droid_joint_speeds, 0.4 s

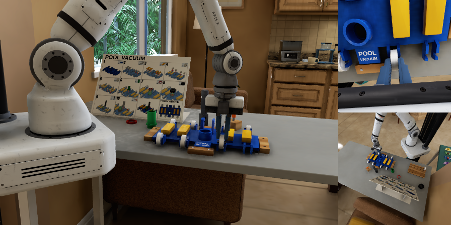R joints 8 35 117 0 27 -54, 522 -61 878, 0 0 -100, 72 -69 0, 13. Torso joints 534. Base. Camera -60 -752 1169, 48 84 -24, 87 -49 2

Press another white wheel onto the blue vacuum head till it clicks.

[0.00, 0.10, -0.01, 0.00, -0.09, 0.00, 1.00, 0.000, 0.000, 0.000, 0.000]
